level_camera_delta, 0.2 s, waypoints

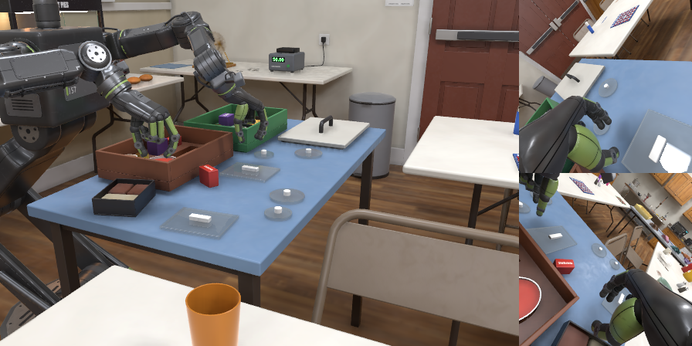R -226 301 982, 5 100 -2, 99 -5 -14, 39, tips 15 20 124, 23 74 125, 6 74 125, -10 40 66, -21 39 59. L -26 336 1223, 1 100 0, -82 1 -57, 37, tips 15 -21 124, 24 -73 125, 6 -73 125, -10 -40 66, -22 -39 60. Base. Camera 417, 0 34 94, 100 1 0

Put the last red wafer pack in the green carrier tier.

R500500500500499501501t500501500i500500500m500501500r500500500l500500500 L500500500500500500499t500500500i501500500m500500499r500500500l500500501 B462404498
